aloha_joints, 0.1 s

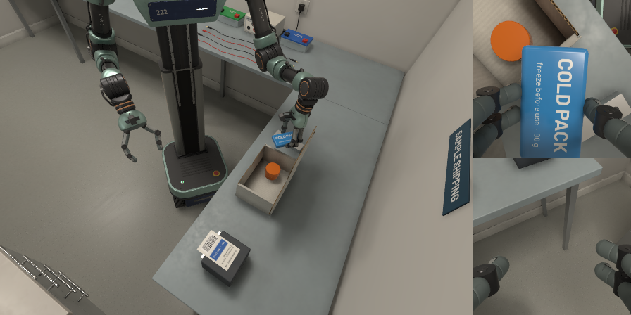R joints -23 13 127 18 -60 83, 448 -230 170, 68 18 -71, 26 -97 0, 78, tips 0 -48 145, 12 47 147, -12 47 147. L joints 19 15 90 23 -109 -1, 511 293 154, 0 -14 -99, -100 7 -1, 53, tips 0 36 145, 12 -34 146, -12 -34 147. Torso joints 881. Base. Camera 1029 -156 882, -53 25 -81, 33 94 7
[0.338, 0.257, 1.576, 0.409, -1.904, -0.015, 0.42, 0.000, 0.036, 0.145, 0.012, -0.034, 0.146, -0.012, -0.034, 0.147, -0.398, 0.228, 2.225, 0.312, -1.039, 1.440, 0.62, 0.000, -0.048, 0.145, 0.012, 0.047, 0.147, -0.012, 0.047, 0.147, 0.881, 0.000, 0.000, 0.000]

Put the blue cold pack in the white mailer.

[0.415, 0.122, 1.475, 0.279, -1.831, 0.239, 0.30, 0.000, 0.025, 0.144, 0.012, -0.025, 0.145, -0.012, -0.025, 0.145, -0.400, 0.229, 2.226, 0.314, -1.038, 1.440, 0.62, 0.000, -0.048, 0.145, 0.012, 0.047, 0.147, -0.012, 0.047, 0.147, 0.881, 0.000, 0.000, 0.000]
